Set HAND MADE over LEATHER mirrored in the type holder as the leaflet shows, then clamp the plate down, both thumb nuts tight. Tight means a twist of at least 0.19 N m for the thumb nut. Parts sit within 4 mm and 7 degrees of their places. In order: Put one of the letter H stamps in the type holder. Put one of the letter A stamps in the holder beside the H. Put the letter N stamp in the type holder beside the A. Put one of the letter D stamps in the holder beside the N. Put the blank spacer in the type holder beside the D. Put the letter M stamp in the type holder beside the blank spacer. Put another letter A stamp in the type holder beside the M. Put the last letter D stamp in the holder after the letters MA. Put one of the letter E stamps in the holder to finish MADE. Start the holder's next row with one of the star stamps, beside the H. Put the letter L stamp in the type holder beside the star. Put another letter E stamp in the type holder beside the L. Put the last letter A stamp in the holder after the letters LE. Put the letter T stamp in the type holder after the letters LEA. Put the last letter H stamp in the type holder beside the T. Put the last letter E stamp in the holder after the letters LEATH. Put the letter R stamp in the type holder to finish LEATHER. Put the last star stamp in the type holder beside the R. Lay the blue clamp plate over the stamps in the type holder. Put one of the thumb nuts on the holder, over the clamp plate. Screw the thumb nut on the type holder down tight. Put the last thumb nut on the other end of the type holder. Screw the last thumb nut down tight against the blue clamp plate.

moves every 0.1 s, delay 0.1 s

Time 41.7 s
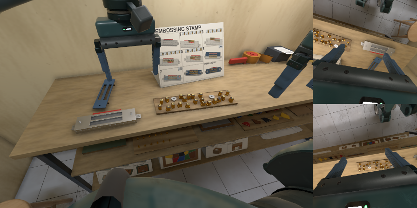C544 R583551316499600500404499474110e628515258 L486548328500600500403500474110e423510291 E485544

hold
B500499500
B501497499
B502494498
B503490497
B505487496
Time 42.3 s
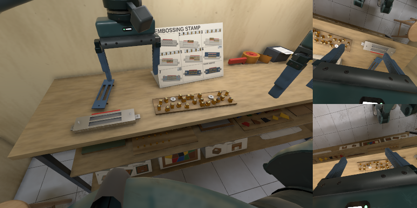C544 R584551316499600500404499474110e629515258 L486548329500600500403500475110e423510292 E485544

B506484496
B506481495
B507478494
B508475493
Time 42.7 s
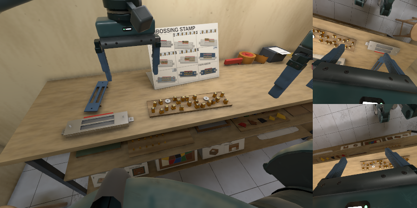C545 R579549309499600500403499475110e623512250 L482546322500600500403500476110e418507286 E485544

B509473492
B509471492
B510469491
B511467490
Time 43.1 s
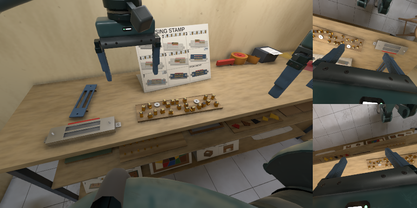C544 R583550311499600500404499474110e628513253 L486547323500600500403500474110e422508286 E485544

B511465490
B512464490
B512463490
B512461489
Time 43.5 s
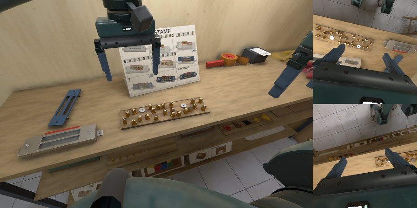C545 R584552313499600500404499472110e630516256 L487549324500600500404500473110e424511286 E485544

B512461489
B513461489
B513461489
B513460489
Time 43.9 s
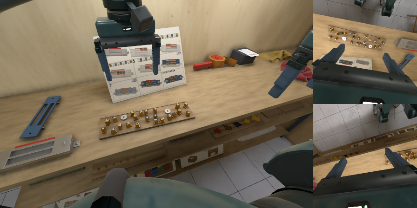C544 R585549312499600500403499474110e629513254 L487546325500600500403500475110e424507288 E485544

B512461489
B512462489
B512463489
B512464490
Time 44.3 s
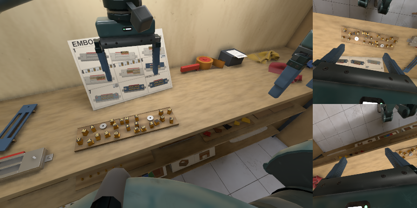C544 R585550312499600500403499475110e629513254 L488547325500600500403500475110e424508289 E485544

B511466490
B510468491
B510470491
B509472492
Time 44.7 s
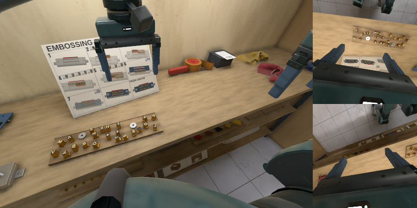C544 R583550313499600500403499475110e627514255 L486547327500600500403500476110e422508290 E485544

B509474493
B508477494
B507479494
B505482495
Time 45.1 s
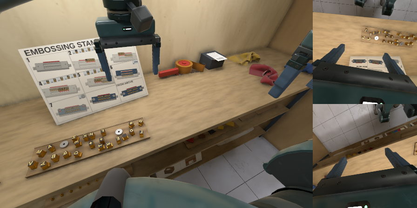C544 R583551311499600500403499474110e628514253 L486548324500600500403500475110e422509288 E485544

B505485496
B504489496
B503492497
B501495499
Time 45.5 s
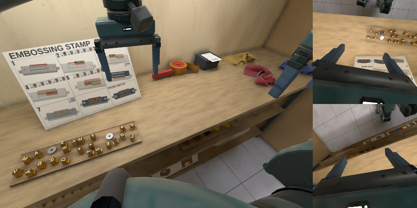C544 R582550312499600500403499474110e626513254 L485547325500600500403500475110e421508288 E485544

hold
hold
hold
hold
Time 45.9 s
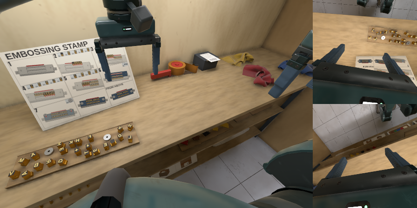C544 R583550311499600500404499474110e628514254 L486547324500600500403500475110e423508287 E485544

hold
E507500
E528501
E559503
E593504
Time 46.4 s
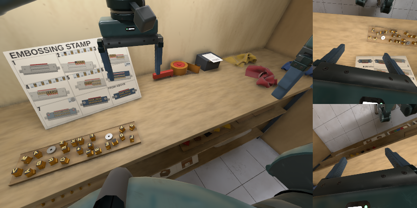C544 R583550310499600500403499475110e626513252 L486547325500600500403500476110e422508289 E487544

E621505
E638506
E644506
E637506
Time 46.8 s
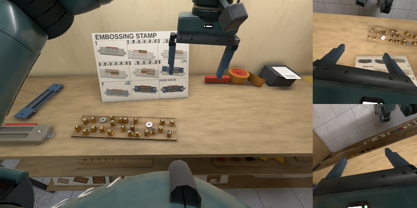C545 R609549271499600500401499515110e626513200 L525546322500600500401500516110e452508314 E513545

E619505
E589504
E553502
hold
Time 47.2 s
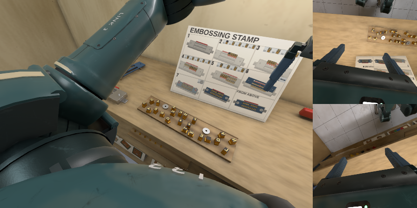C546 R612550204500600501425499567110e588514134 L569547292500600500426500567110e503509325 E544547

hold
hold
hold
hold
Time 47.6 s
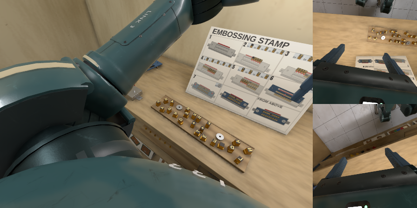C546 R610549193500600501434499576110e577513127 L579546286500600500435500576110e518507327 E549547

hold
L497512503500500500460
L493526508500500500460
L486539516500501500460
L479547522500501500460
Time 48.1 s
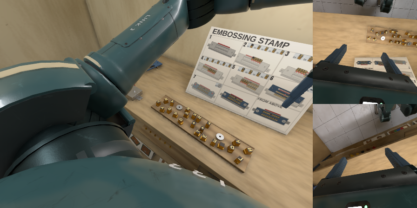C546 R610549193500600501435499576110e577513127 L577553288500600500435500576095e517510330 E549547

L471548530500502500460e469524533
L465544537500502500460e461522533
L462538539500502500460e455520531
L462535538500502500460
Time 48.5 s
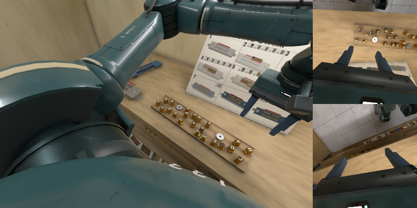C546 R610549193500600501435499576110e577513127 L564573302500600500437500578059e504520343 E549547

L468532533500502501466
L476529526
L484522517
L490516510
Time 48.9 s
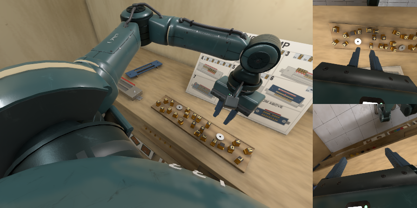C546 R610549193500600501435499576110e577513127 L551587315500600500439500579023e487529352 E549547

L495508505
hold
hold
hold
L497500503
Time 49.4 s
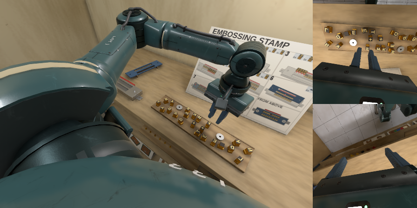C546 R610549193500600501434499576110e577513127 L549590317500600500439500579021e483531353 E549547

L493500506
L486500513
L480499519
L472500526
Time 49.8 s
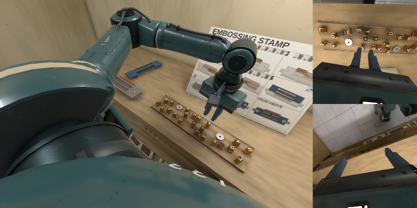C546 R610549193500600501434499576110e577513127 L545590321500600500439500579021e479532354 E549547

L465500532500501500500e454500502
L462500534
L464500533
L469500528501500500500
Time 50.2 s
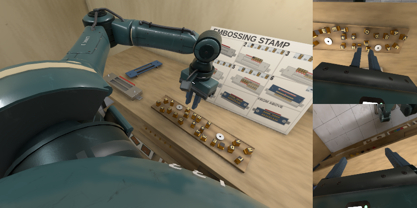C546 R610549193500600501435499576110e577513127 L530589334500600500440500580021e460532355 E549547

L476500522
L484500515
L490500510
hold
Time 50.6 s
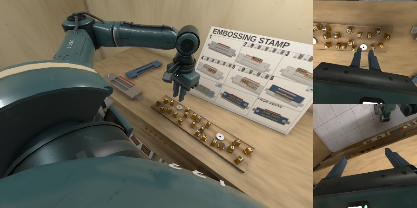C546 R610549193500600501435499576110e577513127 L521589343500600500440500580021e446534353 E549547

L499500501
hold
hold
L506502498500499500500
L513505496500497500500
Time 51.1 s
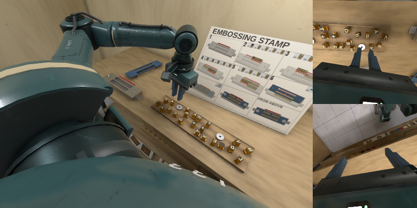C546 R610549193500600501435499576110e577513127 L520589344500600501440500580021e445534352 E549547

L521513493499494500500
L527519490499492500500
L524520491500493500500e528501504
L516516494500496500500
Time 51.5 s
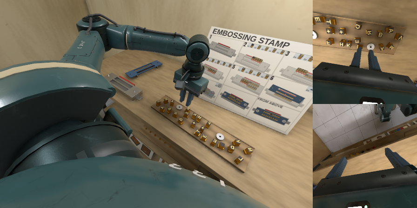C546 R610549193500600501434499576110e577513127 L530596340500600500433500574021e455535354 E549547

L508508498500498499500
hold
L500500500
hold
hold
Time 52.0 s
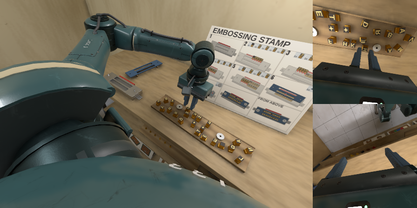C547 R608547193500600501434499575110e576512127 L530597339500600500430500571021e456534354 E549547

L500503500
L500507500
L500510500
L500510500
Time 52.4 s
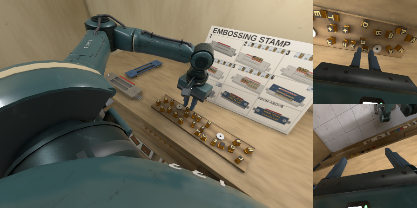C547 R608547193500600501434499575110e576512127 L530599339500600500430500571021e456535354 E549547

L500508500
L500506499
hold
L500501500
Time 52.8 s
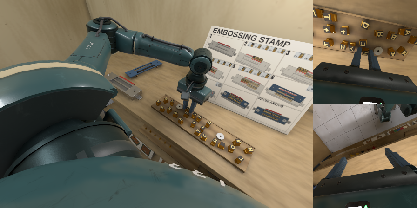C547 R608547193500600501434499575110e576512127 L530602339500600500430500571021e456536354 E549547

L500500500500500500480
hold
hold
hold
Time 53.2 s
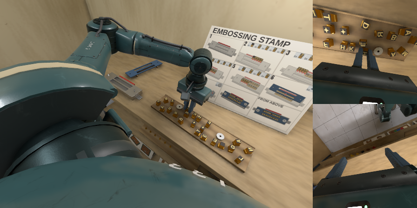C547 R608547193500600501434499575110e576512127 L530602339500600500430500571013e457536354 E549547

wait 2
L500494500
L500486500
L500478500
L499473501
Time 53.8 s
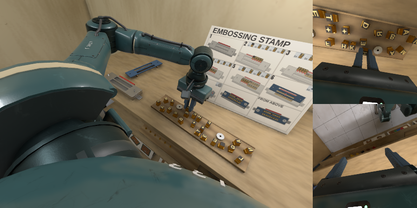C547 R608547193500600501434499575110e576512127 L530600338500600500430500571013e456535354 E549547

L496473503500502501500
L491477505500505501500
L484486510500510500500
L475495515500515500500
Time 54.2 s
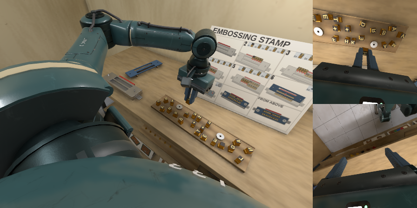C547 R608547193500600501434499575110e576512127 L528589340500600500432500574013e454532353 E549547

L465499521500521500500e462501492
L458500525500525500500
L452500529500529500500
L447501531500531501500
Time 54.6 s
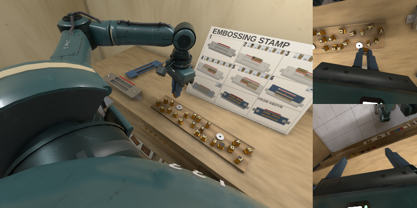C546 R610549193500600501435499576110e577513127 L517589349501600500458500591013e441534351 E549547

L446500533500532500500
L446500532501533500500
L446500532501533501500
L447500532500533501500
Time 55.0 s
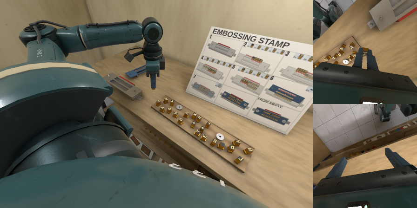C546 R610549193500600501435499576110e577513127 L494589363501600500504500600013e421538341 E549547

L450501531500531501500
L454502527501528500500
L462505522501523500500e488505486
L471508518500518500500e493505491
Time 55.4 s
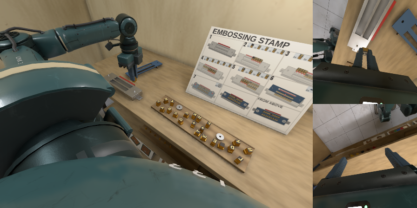C546 R610549193500600501435499576110e577513127 L472589376501600500548500588013e411539332 E549547

L481508512500512501500
L489507507501508501500
L495504503
hold
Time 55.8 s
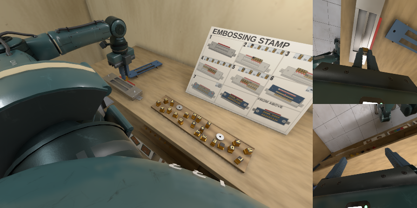C546 R610549193500600501435499576110e577513127 L462593381500600500564500576013e408540329 E549547

L500500500
hold
hold
L502500498
L504500497
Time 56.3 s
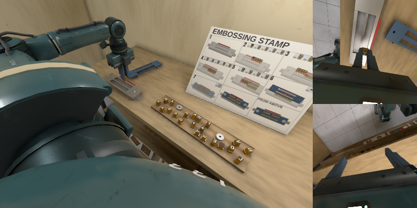C546 R610549193500600501435499576110e577513127 L462593382500600500565500576013e408540329 E549547

L505501496
L504501496500500499500
L504501496
L504501496
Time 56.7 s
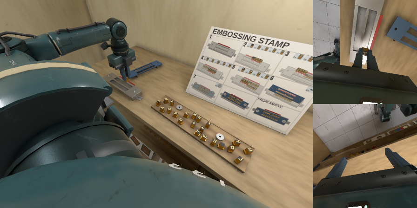C546 R610549193500600501435499576110e577513127 L464594380501600500565499576013e408540329 E549547

L505501497
L504501497
L504501496
L504501496
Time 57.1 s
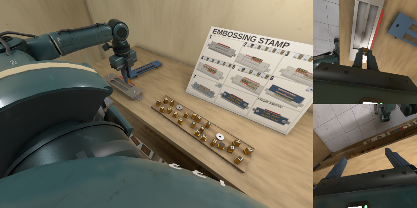C546 R610549193500600501435499576110e577513127 L466594379501600500565499576013e408540329 E549547

L504501497
L502503498
L501505499
L500506500
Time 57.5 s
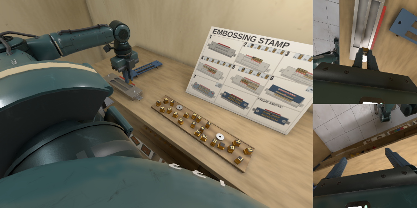C546 R610549193500600501435499576110e577513127 L467595377501600500565499576013e408540329 E549547

L500506500
L500505500
L500505500
L500505500
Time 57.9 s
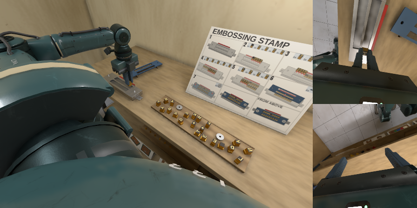C546 R610549193500600501435499576110e577513127 L467598377501600500565499576013e408540329 E549547

L500506500
L500506500
L500506501
L500505501
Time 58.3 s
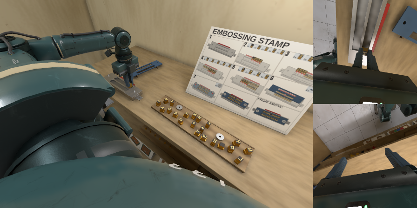C546 R610549193500600501435499576110e577513127 L467600377501600500565499576013e409540330 E549547

L501504500
L502503498500499500500
L502502498
L501502499
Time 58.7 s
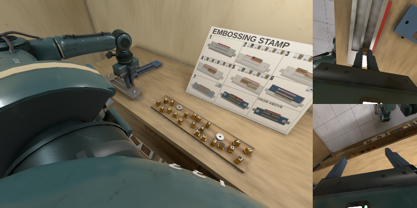C546 R610549193500600501435499576110e577513127 L468602377501600500564500577013e409540330 E549547

hold
hold
L500500500500500500510
L500501500500500500506
hold
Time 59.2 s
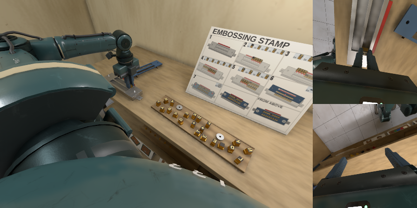C546 R610549193500600501435499576110e577513127 L468602377500600500564500577016e409540330 E549547

L500495500
L500487500
L502484498
L506485496500499500500
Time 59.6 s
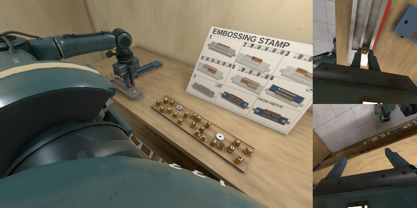C546 R610549193500600501435499576110e577513127 L468600377500600500564500577019e409540330 E549547

L514489493499498500500
L522495488499496500500
L531499483500494500500
L540500479500493500500
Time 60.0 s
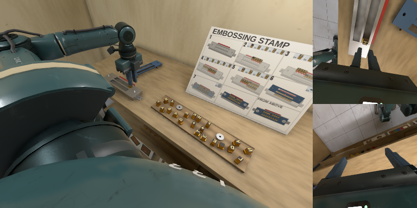C546 R610549193500600501435499576110e577513127 L473595374500600500562500579019e411539332 E549547

L549500474500491500500
L555500471500490500500
L554500471500490500500
Re500500500 L549501473500491499500e538494523
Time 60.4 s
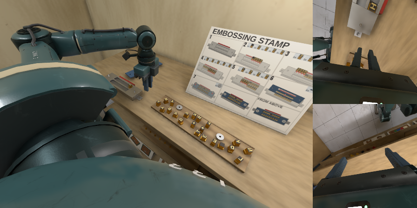C546 R610549193500600501435499576110e577513127 L494595363500600500551500586019e422538341 E549547

L541504477499492499500
L533506482499494500500
L524508487500496500500
L515507492500497499500
